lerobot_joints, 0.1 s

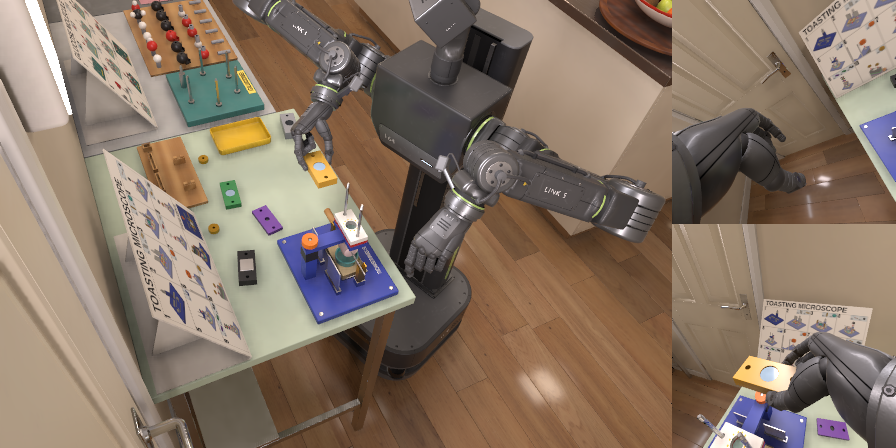R joints 134 40 -98 131 77 -69 136, 434 -18 291, 25 60 -76, 92 -38 0, 22, tips 13 16 104, 13 63 106, 5 38 53, -8 35 47, -18 35 43. L joints 142 66 -110 112 95 -81 43, 472 280 292, 0 0 -100, -100 4 0, 33, tips 13 -8 105, 12 -70 105, 5 -37 62, -9 -34 56, -18 -33 50. Torso joints 611. Base. Camera 1012 528 1046, -50 -41 -76, -69 72 6
{"right_j1.pos": 134.5, "right_j2.pos": 40.2, "right_j3.pos": -98.2, "right_j4.pos": 131.0, "right_j5.pos": 77.0, "right_j6.pos": -69.4, "right_j7.pos": 135.7, "right_grip.pos": 27, "right_thumb_x.pos": 12.5, "right_thumb_y.pos": 15.7, "right_thumb_z.pos": 104.5, "right_index_x.pos": 12.9, "right_index_y.pos": 62.9, "right_index_z.pos": 105.6, "right_middle_x.pos": 5.1, "right_middle_y.pos": 37.6, "right_middle_z.pos": 53.0, "right_ring_x.pos": -8.4, "right_ring_y.pos": 35.1, "right_ring_z.pos": 47.3, "right_little_x.pos": -18.1, "right_little_y.pos": 35.0, "right_little_z.pos": 42.6, "left_j1.pos": 142.4, "left_j2.pos": 65.8, "left_j3.pos": -110.1, "left_j4.pos": 112.0, "left_j5.pos": 94.7, "left_j6.pos": -81.2, "left_j7.pos": 42.9, "left_grip.pos": 41, "left_thumb_x.pos": 13.0, "left_thumb_y.pos": -7.9, "left_thumb_z.pos": 104.5, "left_index_x.pos": 12.4, "left_index_y.pos": -70.2, "left_index_z.pos": 105.3, "left_middle_x.pos": 5.5, "left_middle_y.pos": -36.7, "left_middle_z.pos": 62.1, "left_ring_x.pos": -8.6, "left_ring_y.pos": -33.7, "left_ring_z.pos": 55.7, "left_little_x.pos": -18.2, "left_little_y.pos": -32.5, "left_little_z.pos": 49.9, "t1.pos": 611.0, "forward.pos": 0.0, "left.pos": 0.0, "turn_left.pos": 0.0}

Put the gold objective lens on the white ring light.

{"right_j1.pos": 138.8, "right_j2.pos": 27.9, "right_j3.pos": -98.0, "right_j4.pos": 129.4, "right_j5.pos": 78.8, "right_j6.pos": -69.4, "right_j7.pos": 146.8, "right_grip.pos": 8, "right_thumb_x.pos": 13.5, "right_thumb_y.pos": 31.3, "right_thumb_z.pos": 101.4, "right_index_x.pos": 14.6, "right_index_y.pos": 46.9, "right_index_z.pos": 102.3, "right_middle_x.pos": 5.1, "right_middle_y.pos": 37.1, "right_middle_z.pos": 53.7, "right_ring_x.pos": -8.5, "right_ring_y.pos": 35.2, "right_ring_z.pos": 47.3, "right_little_x.pos": -17.8, "right_little_y.pos": 35.0, "right_little_z.pos": 42.4, "left_j1.pos": 142.5, "left_j2.pos": 65.7, "left_j3.pos": -110.0, "left_j4.pos": 111.9, "left_j5.pos": 94.8, "left_j6.pos": -81.2, "left_j7.pos": 42.8, "left_grip.pos": 41, "left_thumb_x.pos": 12.9, "left_thumb_y.pos": -8.3, "left_thumb_z.pos": 104.5, "left_index_x.pos": 12.4, "left_index_y.pos": -70.3, "left_index_z.pos": 105.3, "left_middle_x.pos": 5.5, "left_middle_y.pos": -36.7, "left_middle_z.pos": 62.2, "left_ring_x.pos": -8.6, "left_ring_y.pos": -33.7, "left_ring_z.pos": 55.9, "left_little_x.pos": -17.4, "left_little_y.pos": -32.3, "left_little_z.pos": 49.3, "t1.pos": 610.1, "forward.pos": 0.0, "left.pos": -0.1, "turn_left.pos": 0.0}
